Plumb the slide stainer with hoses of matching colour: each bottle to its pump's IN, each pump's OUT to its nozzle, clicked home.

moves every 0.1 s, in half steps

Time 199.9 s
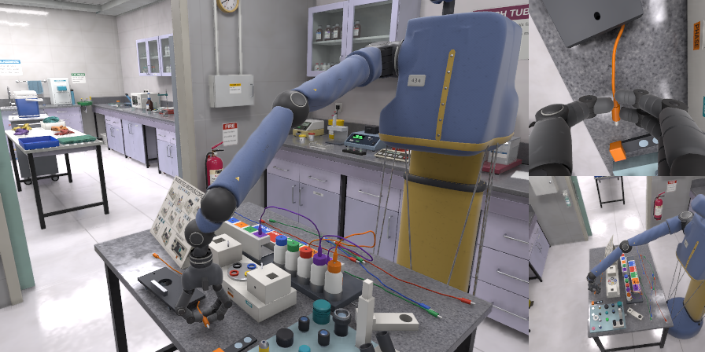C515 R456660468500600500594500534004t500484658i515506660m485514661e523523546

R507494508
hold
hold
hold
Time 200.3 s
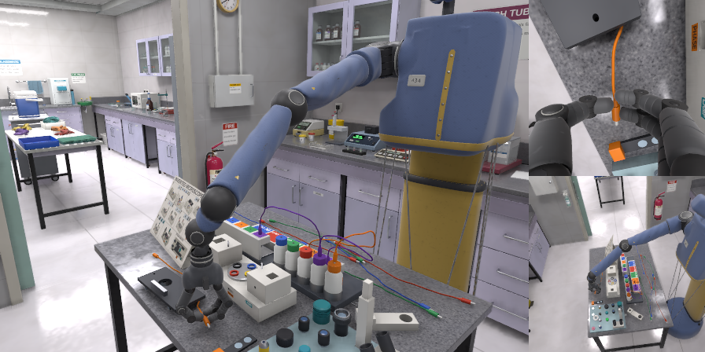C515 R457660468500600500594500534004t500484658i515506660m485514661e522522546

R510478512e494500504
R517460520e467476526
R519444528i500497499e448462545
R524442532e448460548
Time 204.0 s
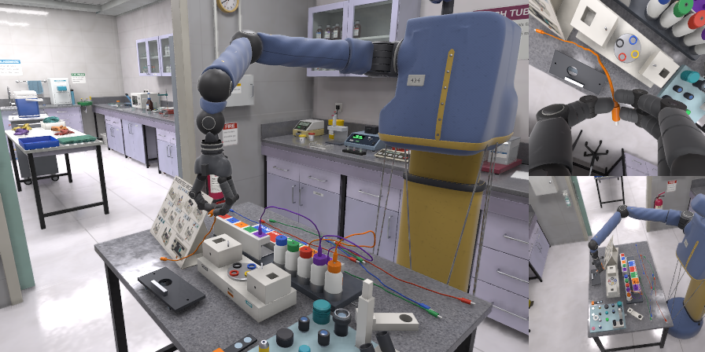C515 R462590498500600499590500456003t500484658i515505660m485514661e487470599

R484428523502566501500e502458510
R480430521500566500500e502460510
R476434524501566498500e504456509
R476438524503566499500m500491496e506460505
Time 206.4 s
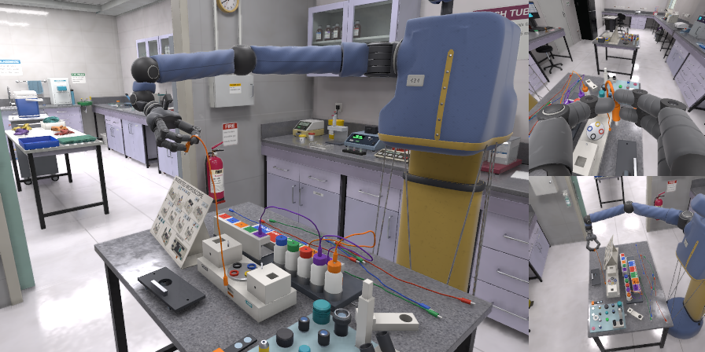C515 R443545517566542438432500427002t500485658i515505660m485514662e481484636

R506488510483518485500
R505488507484518487500
R505488507484516487500
R506488505486516488500
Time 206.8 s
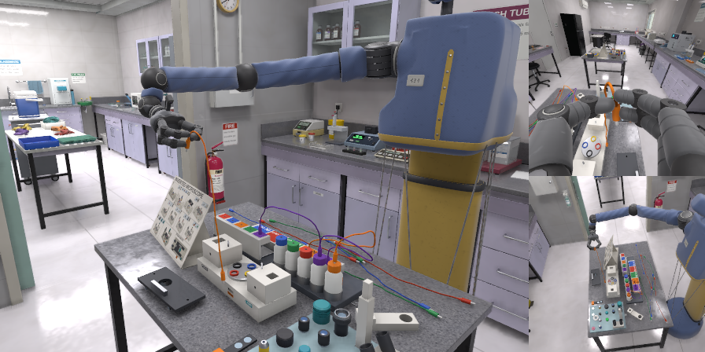C515 R443542519561529426423500436002t500485658i515505660m485514662e482501653

R506488505485516490500
R505486507485516490500
R507486508485516490500
R507486508486516493500
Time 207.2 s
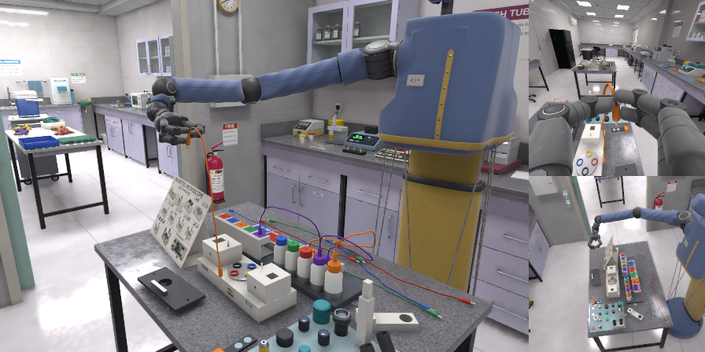C515 R443539520554517418417500445002t500485658i515505660m485514662e487515666

R505484507486516493500
R505484507486516493500
R507484508488516494500
R507482508489518495500
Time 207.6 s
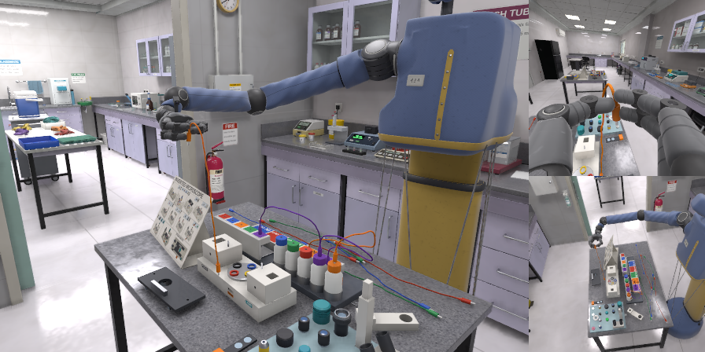C515 R443536521545507411411500455002t500485658i515505660m485514662e493527676

R507480508489520495500
R509478509491522495500
R511474510494524499500
R512468511496528500500
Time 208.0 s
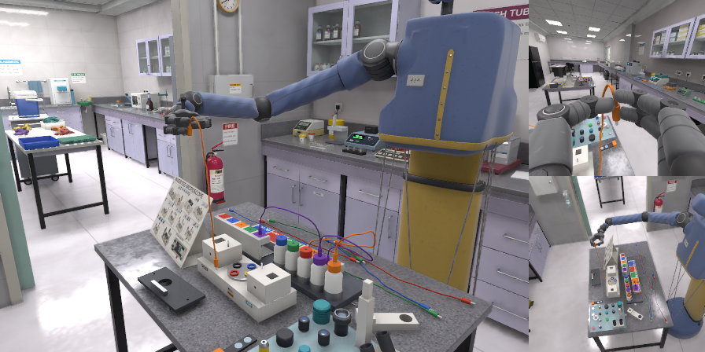C515 R444532523531501405405500469002t500485658i515504660m485514662e500536687

R513464514498530499500
R517460515498532499500
R519454516498536499500e535506563
R521448515500540500500
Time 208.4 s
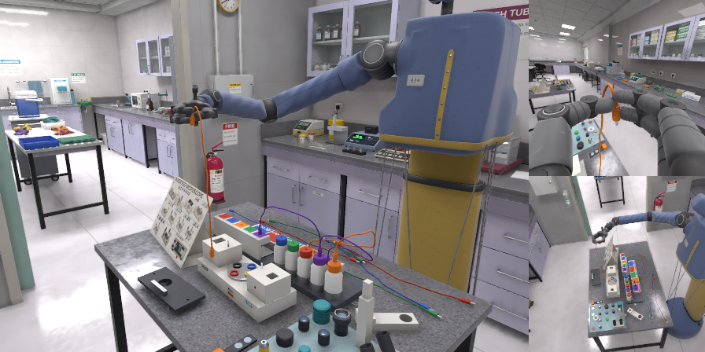C515 R446524526507501400400500493002t500485658i515504660m485514662e508539701

R525438517499542502500
R528434516497540501500
R526432516498530499500
R521436511500516500500
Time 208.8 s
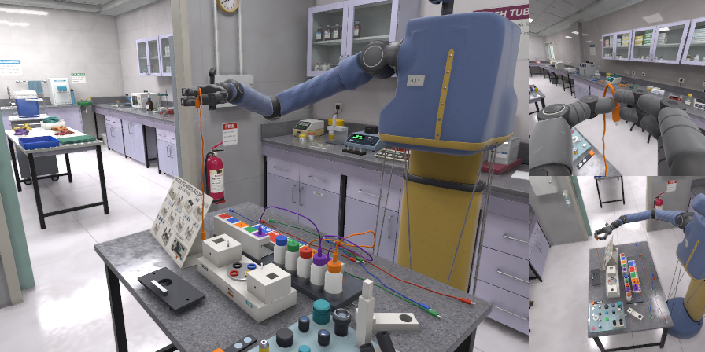C515 R450511529479501402402500521002t500485658i515504660m485514662e513536710

R514446507499502502500e496474512
R509462505499496502500t500506497i500495497m500492496e495478506
R505472503500494500500t500504499i500497498m500494497e495484504
R504482500t500503499e497492501
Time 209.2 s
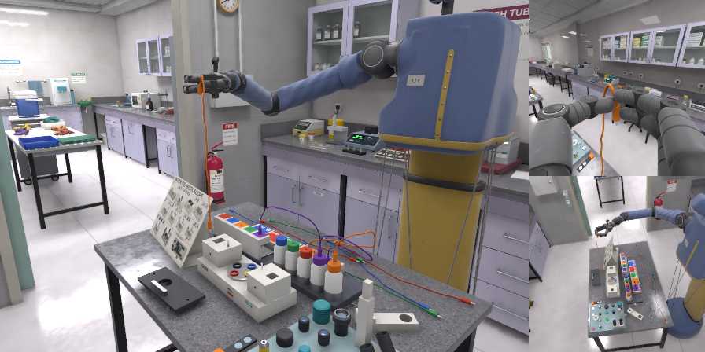C515 R452503531479501402402500521002t500485658i515505660m485514662e511531712

Re500498500
R504496500499498502500
R504496500
hold
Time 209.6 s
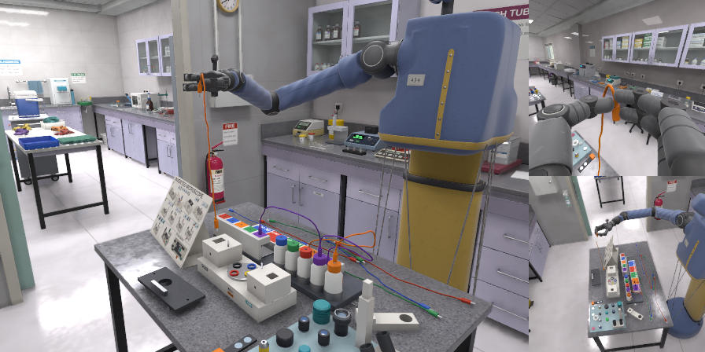C515 R452502531481500402402500519003t500485659i515505660m485514662e511531712

hold
hold
R505498498
hold
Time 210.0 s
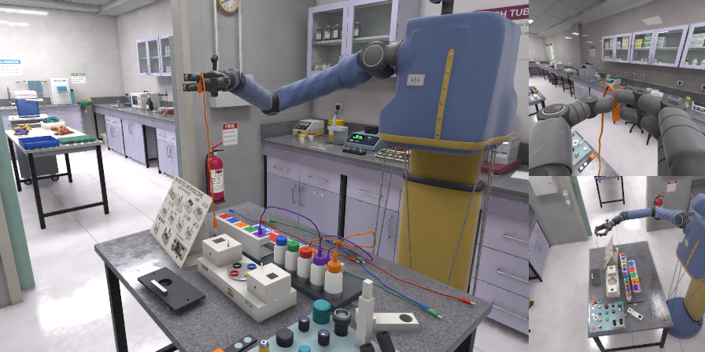C515 R452502531481500402402500519003t500485659i515505660m485514662e511531712

R505496498
hold
hold
hold
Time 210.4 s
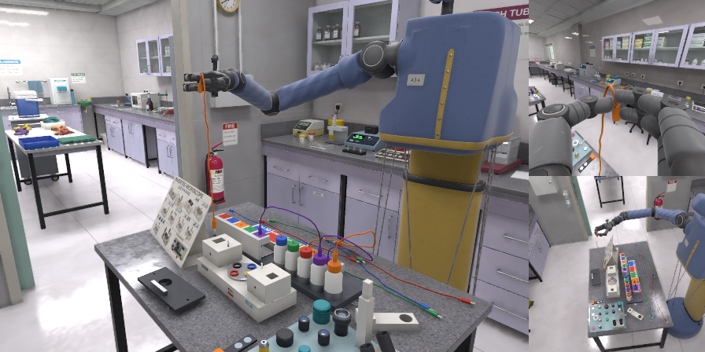C515 R452502530481500402402500519003t500485659i515505660m485514662e511531711

hold
hold
hold
hold
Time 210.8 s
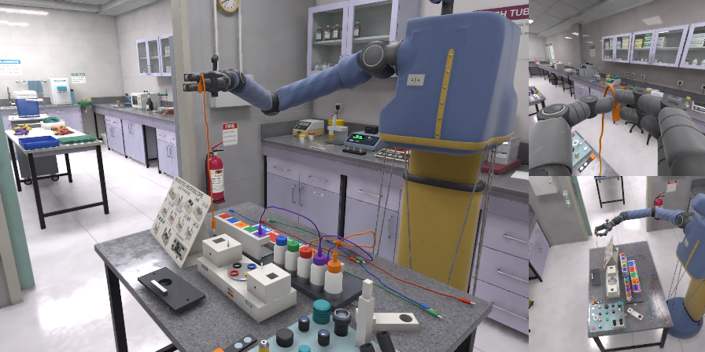C515 R452502530481500402402500519003t500485659i515505660m485514662e511531711

hold
hold
hold
hold
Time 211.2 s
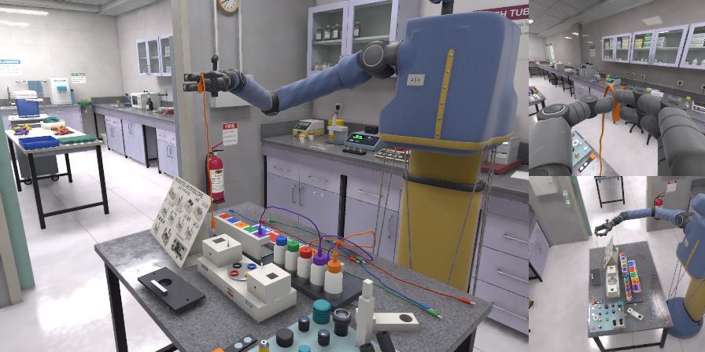C515 R452502530481500402402500519003t500485659i515505660m485514662e511531711

hold
hold
hold
hold
B494499500
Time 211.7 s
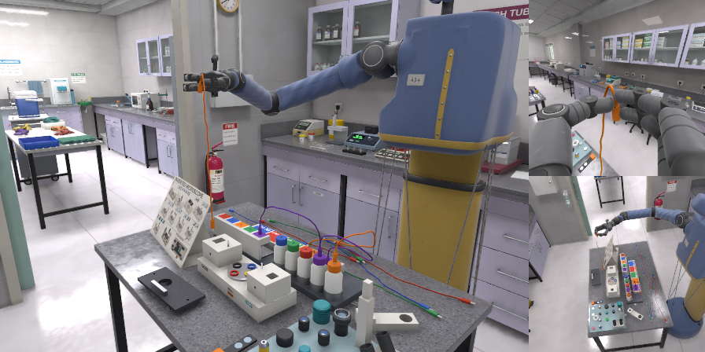C515 R452502530481500402402500519003t500485659i515505660m485514662e511531711

B482496500
B467492500
B456490499
B450489499
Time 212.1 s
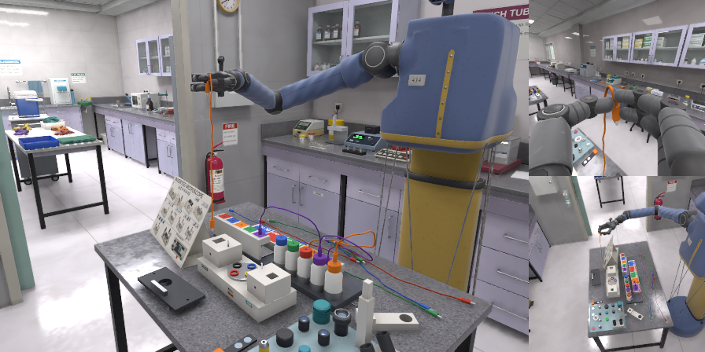C515 R458502542481500402402500519003t500485659i515505660m485514662e518530724

B452489499
B460490499
B473494499
hold
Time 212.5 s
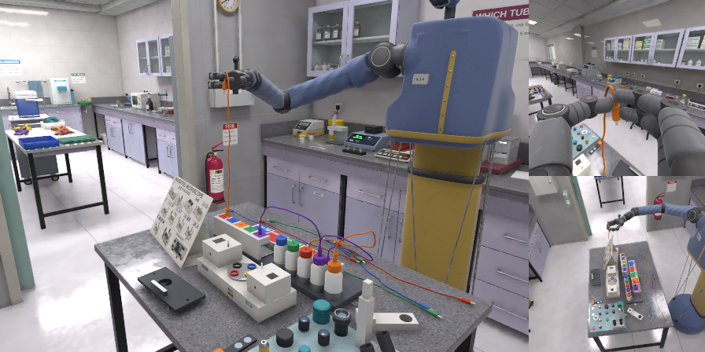C515 R468501559480500402402499520003t500485659i515505660m485514662e526532738

hold
hold
hold
hold
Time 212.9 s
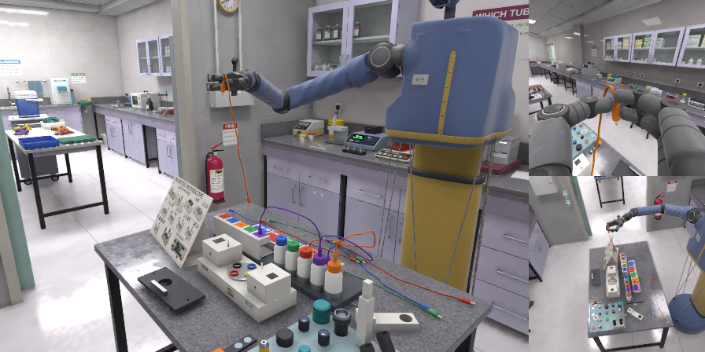C515 R466503557480501402402500520003t500485659i515505660m485514662e527532738

hold
hold
hold
hold
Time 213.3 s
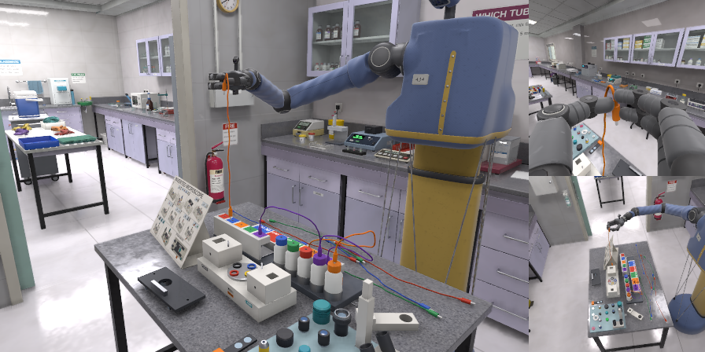C515 R467502558480500402402500520003t500485659i515505660m485514662e527531739

hold
hold
hold
hold
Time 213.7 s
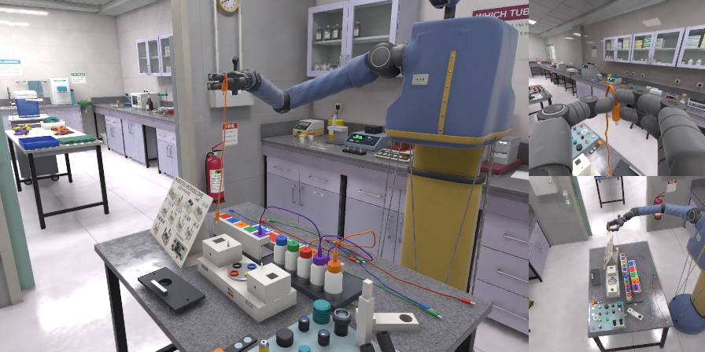C515 R467502558480500402402500520003t500485659i515505660m485514662e527531739

hold
hold
hold
hold
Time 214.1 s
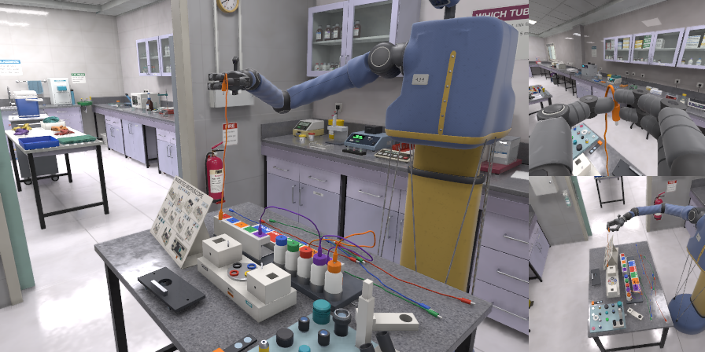C515 R467502558480500402402500520003t500485659i515505660m485514662e527531739

hold
hold
hold
hold
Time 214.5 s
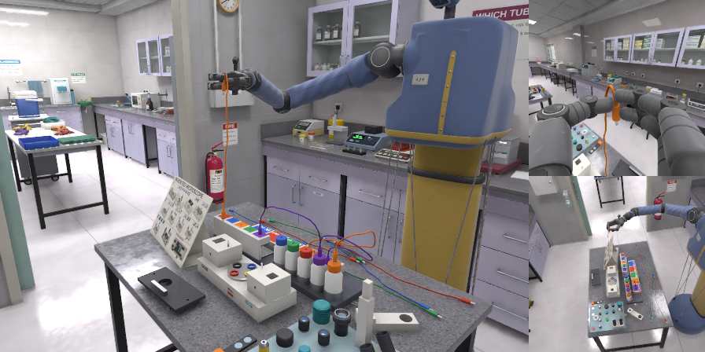C515 R467502558480500402402500520003t500485659i515505660m485514662e527531739

hold
hold
hold
hold
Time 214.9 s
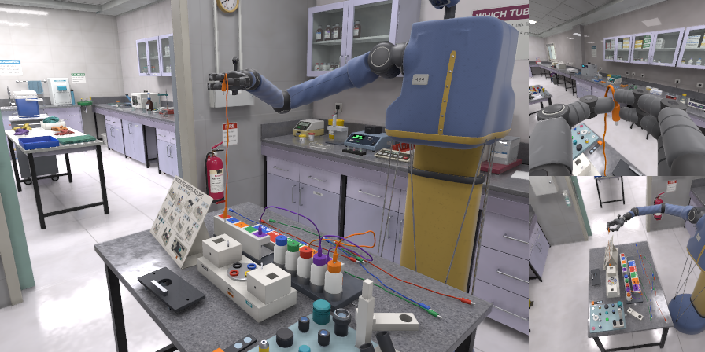C515 R467502558480500402402500520003t500485659i515505660m485514662e527531739

hold
hold
hold
hold
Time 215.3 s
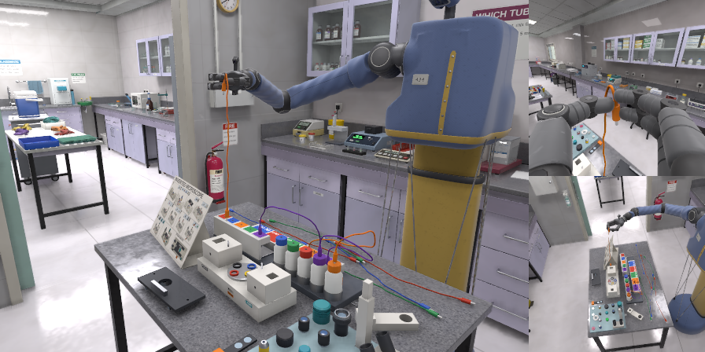C515 R467502558480500402402500520003t500485659i515505660m485514662e527531739

hold
hold
hold
hold
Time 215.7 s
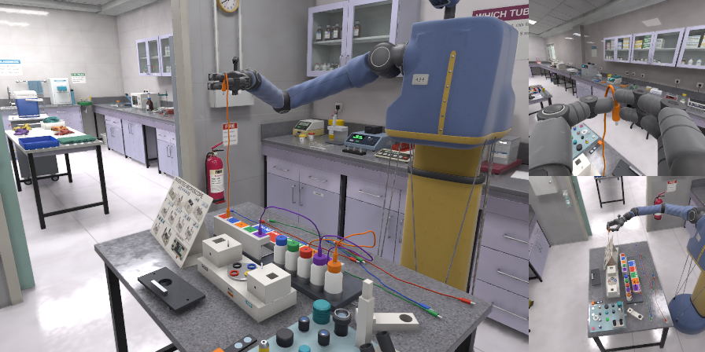C515 R467502558480500402402500520003t500485659i515505660m485514662e527531739

hold
hold
hold
hold
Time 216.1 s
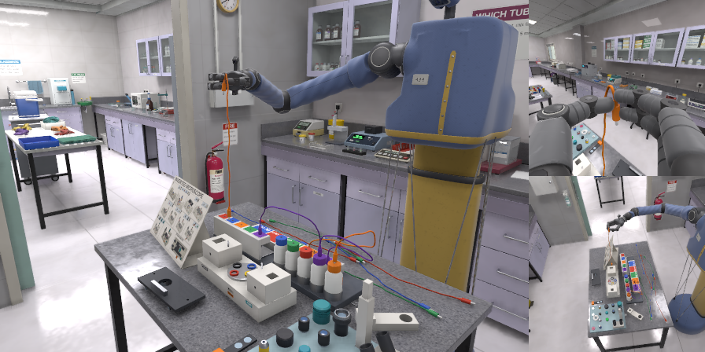C515 R467502558480500402402500520003t500485659i515505660m485514662e527531739

hold
hold
hold
hold
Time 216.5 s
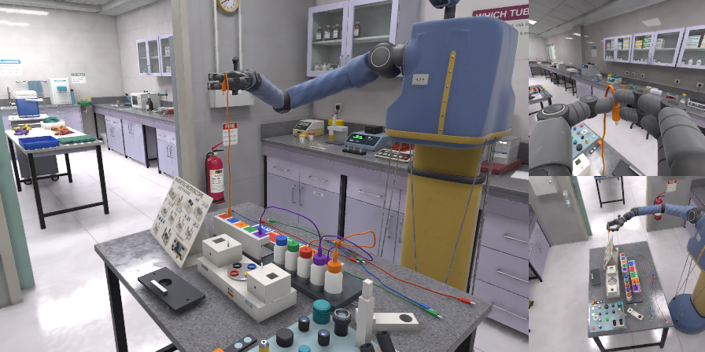C515 R467502558480500402402500520003t500485659i515505660m485514662e527531739

hold
hold
hold
hold
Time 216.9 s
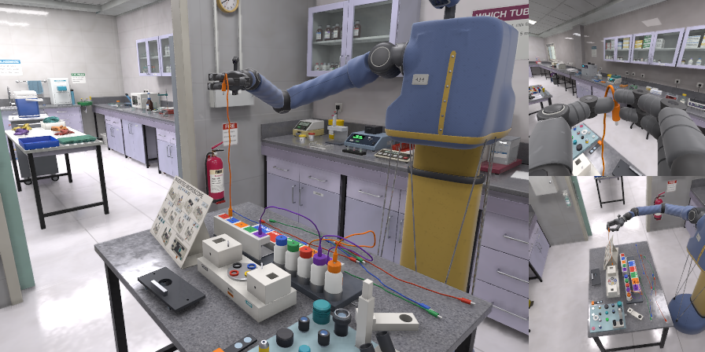C515 R467502558480500402402500520003t500485659i515505660m485514662e527531739

hold
hold
hold
hold
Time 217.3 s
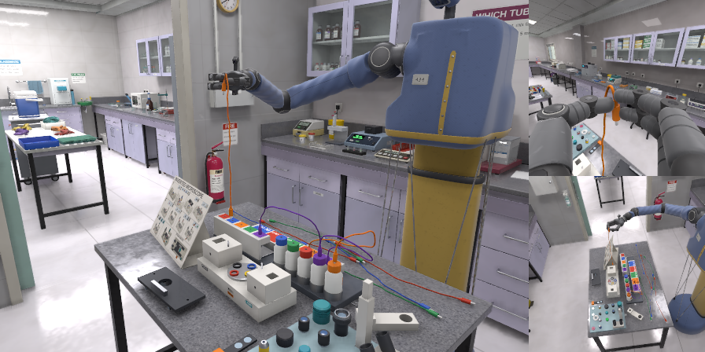C515 R467502558480500402402500520003t500485659i515505660m485514662e527531739

hold
hold
hold
hold
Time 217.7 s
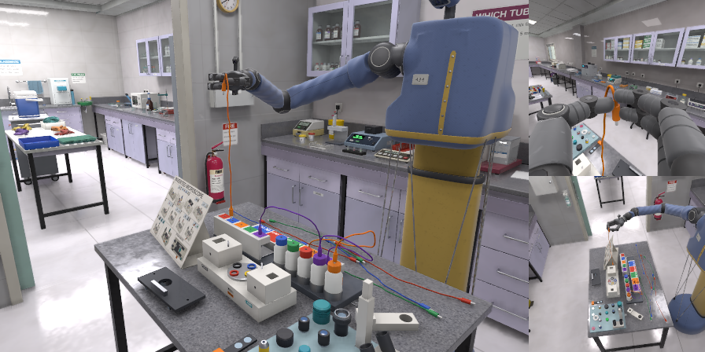C515 R467502558480500402402500520003t500485659i515505660m485514662e527531739

hold
hold
hold
R510498521500498500500
R513500540500496500500
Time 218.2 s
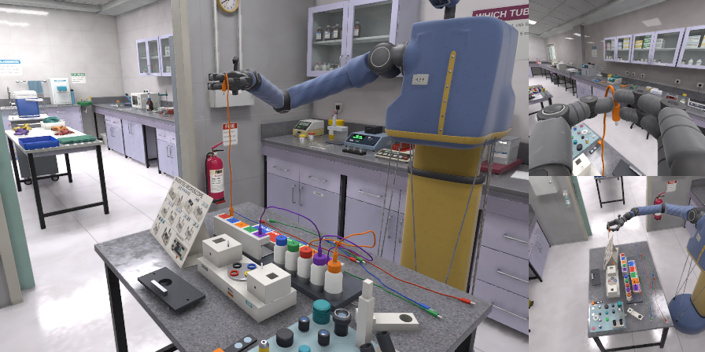C515 R467502560481500402402500519003t500485659i515505660m485514662e528530741

R518500552500496500500e532502543
R519498555500496500500t500505498i500496498e540542527
R517500558500496500500t500506497i500495497m500493496e547568517
R516498573500496500500m500492496e559590512
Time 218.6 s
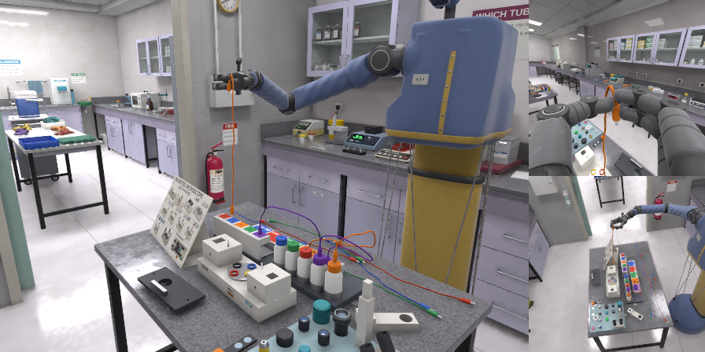C515 R471502572484500401401500516002t500485659i515505660m485514662e536536748

R520500593500494500500t500507496e572608505
R524498607500494500500t500508496i500494496m500491495e573588515
R523496608500494500500
R522496608500494500500
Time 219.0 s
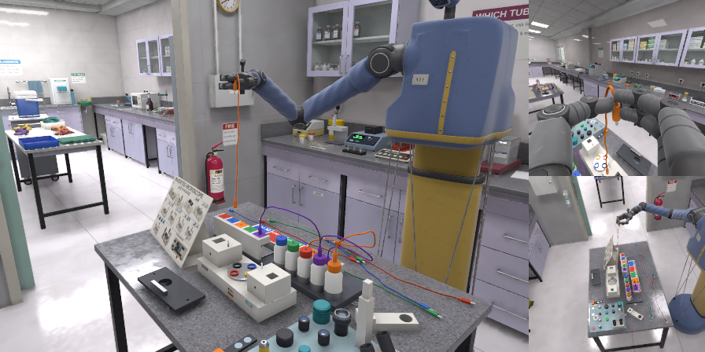C515 R474503593487500401401500513002t500485658i515504660m485514662e551553752

R522496607
R520498607500496500500
R520496607502494501500
R520496607e555504537
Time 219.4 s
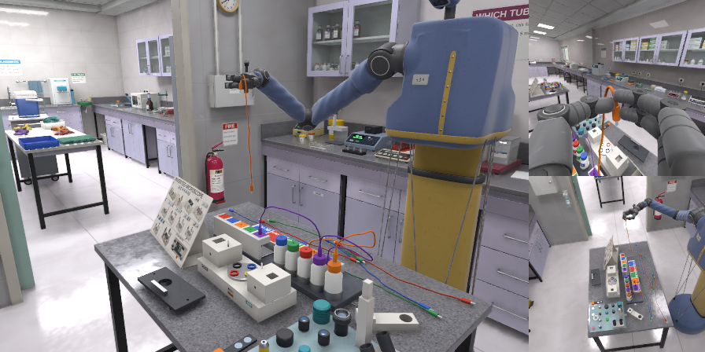C515 R478503617490500401401500510002t500485658i515504660m485514662e565558760

R520498607500496500500e556504535
R520500607500496500500e555504533
R517502607500496500500e552500531
R517504607500496500500e549496532
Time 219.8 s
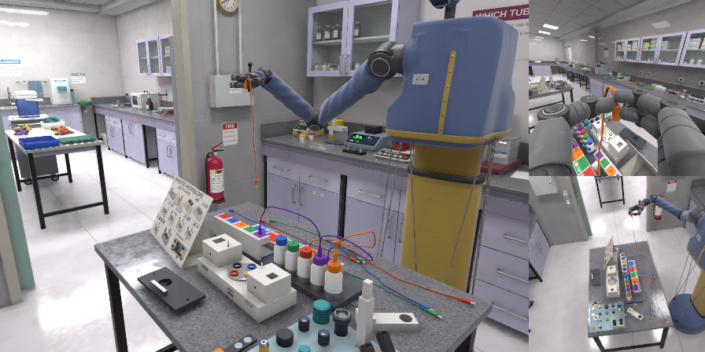C515 R481503640491500400400500509002t500485658i515504660m485514662e577559767

R518506606501496498500e546492533
R518510606501496498500e546488533
R518514606500496500500e545482534
R516520605500496500500
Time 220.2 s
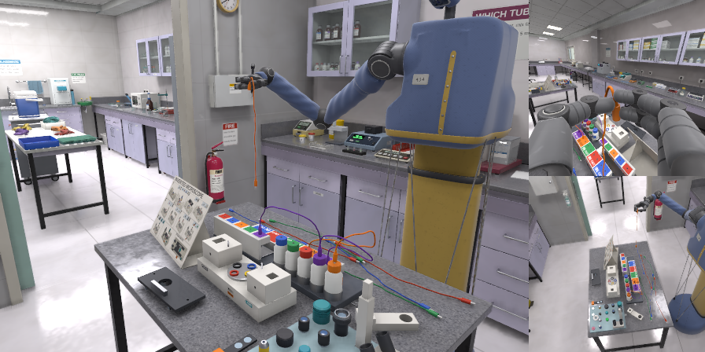C515 R485506664493501400400500507002t500485658i515504660m485514662e588558774

R515528602500496500500
R515540598500496500500
R515552590500496500500
R514566579
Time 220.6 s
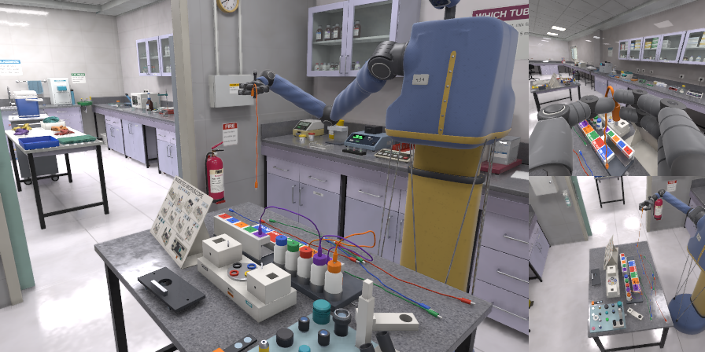C515 R488515685495500400400500505002t500485658i515504660m485514662e599554781

R514580565503496499500e536458534
R514592543e530462529
R517600520e524478519
R523602494503498499500
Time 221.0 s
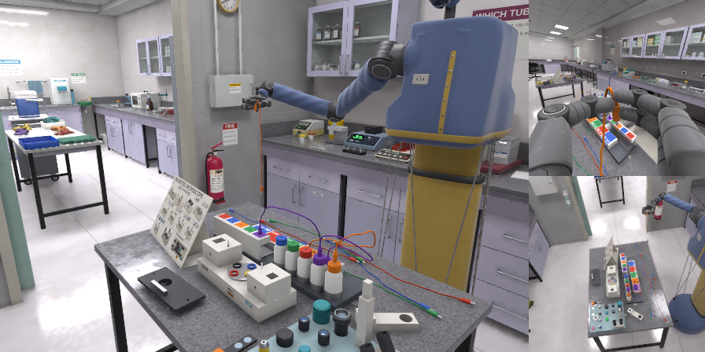C515 R491535696497501400400501503002t500485658i515504660m485514662e608549786

R530596473503498499500
R539584450
R549570435503498499500
R556554425
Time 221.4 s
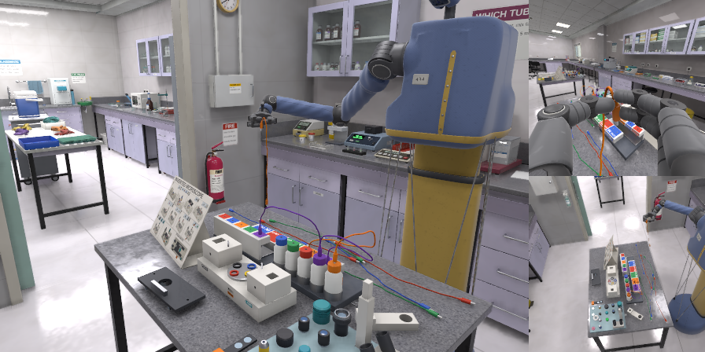C515 R498554687498501400400501502002t500485658i515504660m485514662e615557783

R559540420e535540480
R560528414
R561522412503498499500
R561516410
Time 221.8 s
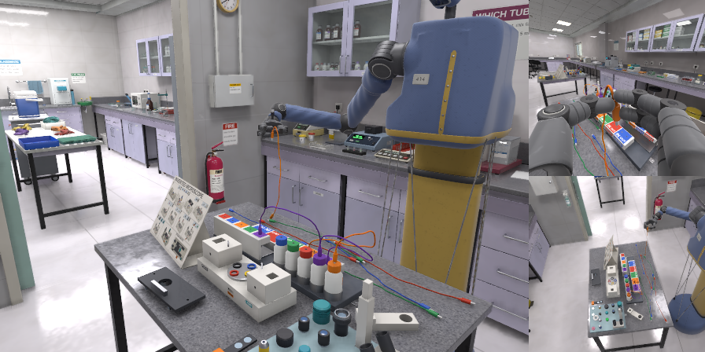C515 R511561668499502400400501501002t500485658i515504660m485514662e624567777

R560512409
R560512409
R561510407501498498500e524532474
R561512407e519514489
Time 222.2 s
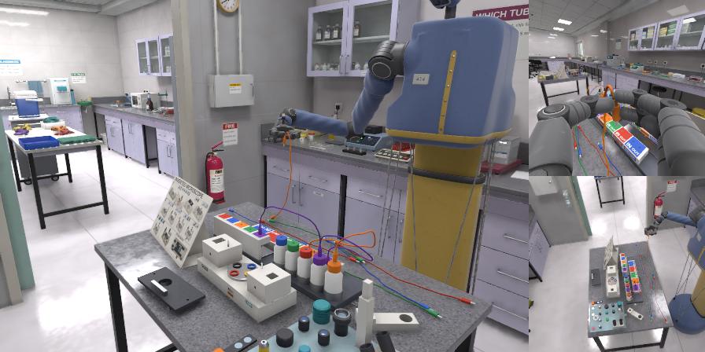C515 R524565649500503400400502500002t500485658i515504660m485514662e631576770

R560514409e518516487
R559518411502500501500
R560520409
R558522408
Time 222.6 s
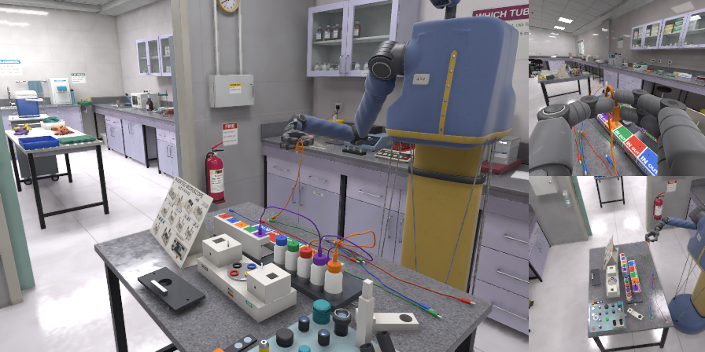C515 R537569629500504400400502500002t500485658i515504660m485514662e636582765

R557524410
R555528409501502498500
R551532409
R549534408
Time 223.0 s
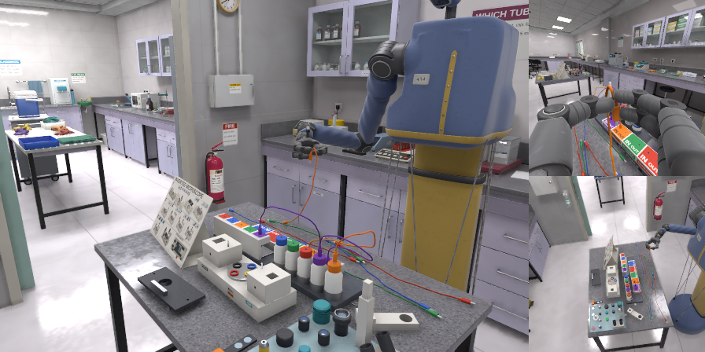C515 R549575610500503400400503501002t500485658i515504660m485514662e641591755

R545538408503502499500
R536544406
R528548406502504501500
R515554409503506499500
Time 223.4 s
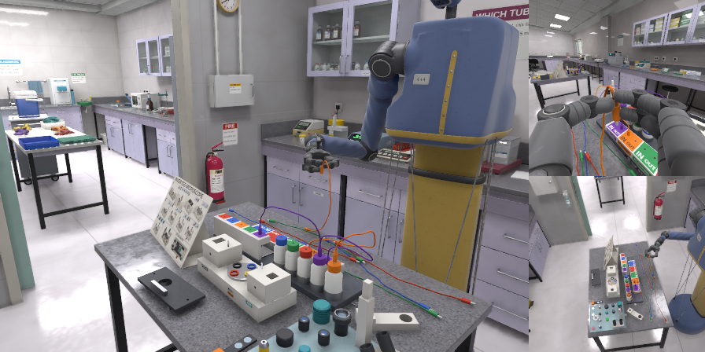C515 R557584590498504400400503502002t500485658i515504660m485514662e644601742

R500560412503506499500e508546423
R477566421503508499500
R461570431503508499500
R449574442503508499500
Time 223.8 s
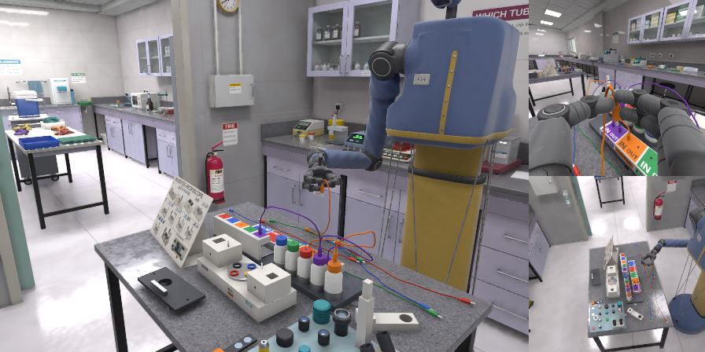C515 R553598572493504400400503507002t500485658i515504660m485514662e644610725

R441576452502510501500
R439578460502512501500
R444582465501514498500
R451586468503514499500
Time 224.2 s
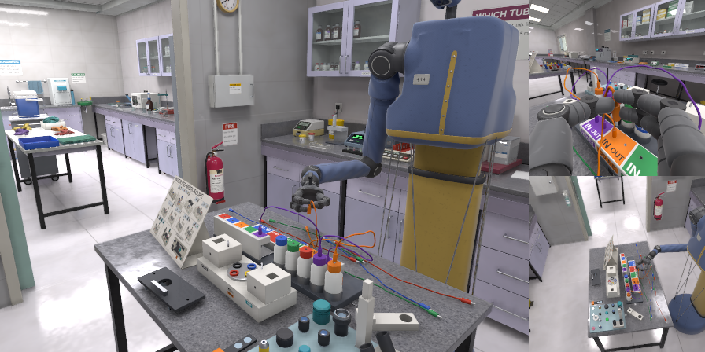C515 R539616562485504401401504515002t500485658i515504660m485514662e641615713

R461586471502514501500
R472576477502512501500
R482564482503510499500
R491550487503508499500
